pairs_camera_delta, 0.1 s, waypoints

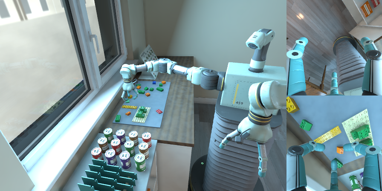R -104 24 1391, 7 85 52, 27 48 -83, 51, tips 0 -34 135, 29 17 135, -29 17 135. L 370 202 629, 7 85 51, -89 -18 42, 142, tips 0 82 147, 71 -41 147, -71 -41 147. Base. Camera 841, -7 -86 -51

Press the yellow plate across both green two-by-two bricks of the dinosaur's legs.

R: position x=-11 y=+10 z=+27 rotation rx=+1.5 ry=+20.0 rz=+11.8 grip=+1 thumb thumb_x=+0 thumb_y=+0 thumb_z=+0 index index_x=+0 index_y=+0 index_z=+0 middle middle_x=-1 middle_y=+0 middle_z=-1 | L: position x=+0 y=+0 z=+0 rotation rx=+0.0 ry=+0.0 rz=+0.0 | base forward=+0 left=+0 turn_left=+0.1
